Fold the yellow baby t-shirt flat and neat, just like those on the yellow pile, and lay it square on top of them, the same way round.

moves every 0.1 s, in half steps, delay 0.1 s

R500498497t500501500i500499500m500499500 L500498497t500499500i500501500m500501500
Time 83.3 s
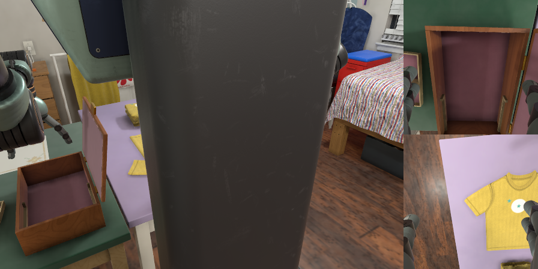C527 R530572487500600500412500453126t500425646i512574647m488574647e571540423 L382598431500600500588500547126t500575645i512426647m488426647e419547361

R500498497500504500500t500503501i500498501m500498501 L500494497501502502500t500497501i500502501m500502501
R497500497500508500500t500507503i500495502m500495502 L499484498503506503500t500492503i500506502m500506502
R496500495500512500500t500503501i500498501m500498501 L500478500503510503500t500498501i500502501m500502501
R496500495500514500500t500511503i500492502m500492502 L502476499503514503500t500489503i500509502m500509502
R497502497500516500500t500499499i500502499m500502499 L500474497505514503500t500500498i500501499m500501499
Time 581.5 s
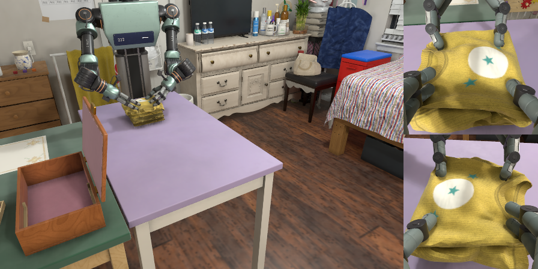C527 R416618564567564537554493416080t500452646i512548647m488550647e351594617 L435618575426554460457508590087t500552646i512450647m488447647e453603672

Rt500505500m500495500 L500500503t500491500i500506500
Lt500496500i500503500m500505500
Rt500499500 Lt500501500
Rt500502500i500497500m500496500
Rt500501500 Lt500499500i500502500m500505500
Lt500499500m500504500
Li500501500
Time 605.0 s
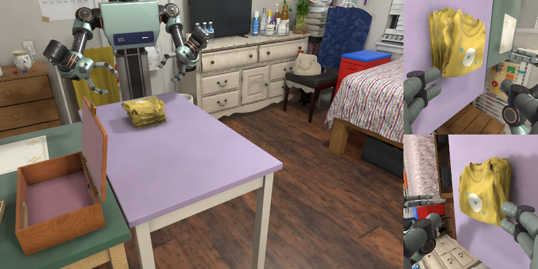C527 R396587554577561520445578470081t500450646i512548647m488549647e330588610 L458587588434562459446422470081t500550646i512451647m488452647e475599672

R483486523500500497500t500497500i500503500m500503500 L506486534498500501500t500503500i500497500m500496500
R483486523499500496500t500491500i500509500m500509500 L506484534498498501500t500508500i500491500m500491500
R481486521499502496500t500498500i500502500m500502500 L506486534497498503500t500502500i500498500m500497500
R480486523500502497500t500491500i500509500m500509500 L506488537t500509500i500491500m500491500
R481486524500502497500t500498500i500502500m500502500 L506488537498500501500t500503499i500498499m500498499
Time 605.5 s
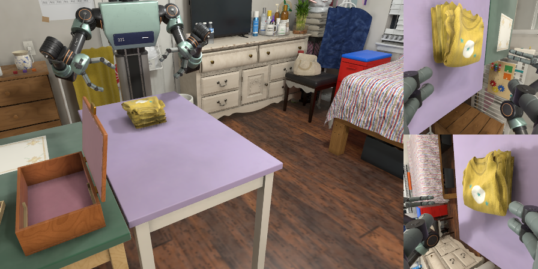C527 R391584559579559518447580470097t500443646i512556647m488556647e321589614 L459584597433560456447420471097t500557646i512444647m488443647e481601680

R483488523t500491500i500509500m500509500 L506488537497498503500t500509499i500491499m500492499
R483490523500500497500t500498499i500502499m500502499 L504488536t500503499i500497499m500497499
R483488523500500497500t500492499i500508499m500508499 L506490534t500508500i500492500m500492500
R483490523500502497500t500498500i500503500m500503500 L505490533498500501500t500501500i500499500m500498500
R484492522t500493500i500508500m500507500 L505492533497498503500t500506500i500493500m500493500
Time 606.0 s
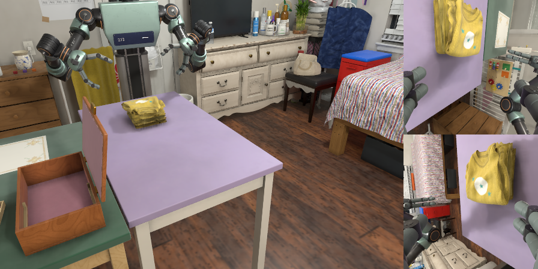C527 R387581565580557517449581471113t500434645i512564647m488565646e311589617 L461581606433559455448419471115t500567645i512435647m488435646e489601691

R486492520t500499500i500501500m500501500 L505492530t500501500i500498500m500498500
R489492520500500497500t500494500i500505500m500505500 L505494530t500506500i500494500m500494500
R489494518t500497500i500502500m500502500 L505494527498500501500t500502500i500498500m500498500
R489494518t500494500i500505500m500505500 L504494523t500505500i500495500m500496500
R490494516500502500500t500497500i500503500m500503500 L503494521i500497500
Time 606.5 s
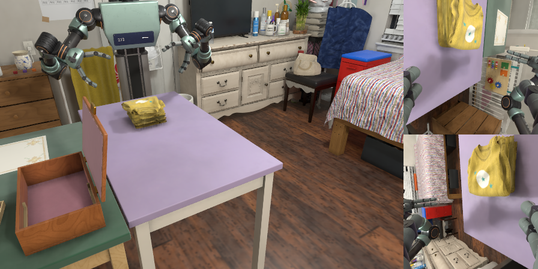C527 R383580569581556517450582471126t500427646i512571647m488571646e303587621 L462579614433557453450418472126t500572645i512429647m488429646e498598702

R495496510 Lm500498500
L500498506
hold
hold
hold
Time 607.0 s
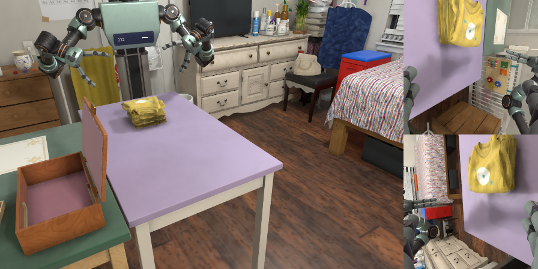C527 R382579571581556516450582472126t500425646i512574647m488574646e301586622 L462579616433557453450418472126t500575645i512426646m488426646e500597704

hold
R497498503
hold
R498498501
hold
hold
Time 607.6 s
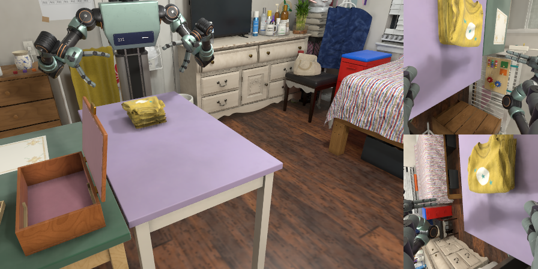C527 R382579571581556516449582472126t500425646i512574647m488574646e300586622 L462579616433557453450418472126t500575645i512426646m488426646e500597704

hold
hold
hold
hold
hold
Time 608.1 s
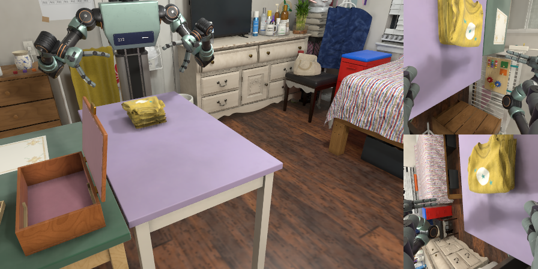C527 R382579571581556516449582472126t500425646i512574647m488574646e300586622 L462579616433557453450418472126t500575645i512426646m488426646e500597704

hold
hold
hold
hold
hold
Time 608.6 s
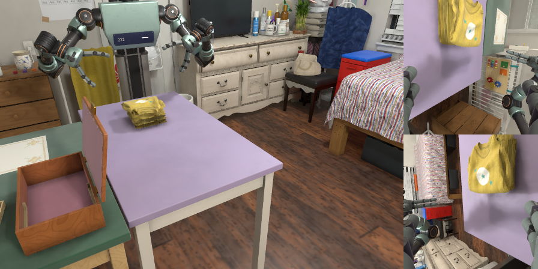C527 R382579571581556516450582472126t500425646i512574647m488574646e300586622 L462579616433557453450418472126t500575645i512426646m488426646e500597704

done
